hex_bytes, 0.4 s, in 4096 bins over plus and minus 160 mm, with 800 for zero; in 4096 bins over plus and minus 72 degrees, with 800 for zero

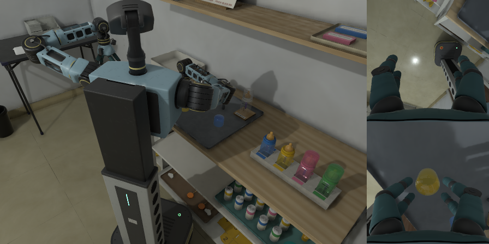R 10 821 1241, 0 100 -1, 93 0 37, 56, tips 19 -36 131, 19 36 131, -19 36 131, -19 -36 131. L -393 604 1220, 0 100 0, 94 0 -34, 112, tips 19 66 131, 19 -66 131, -19 -66 131, -19 66 131. Base. Camera 893, 0 62 78, 100 0 0

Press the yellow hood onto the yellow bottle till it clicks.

7FD7FF8E4800800800803800800800800800800800800800800800800800800800800800800000800800800800800800800800800800800800800800800
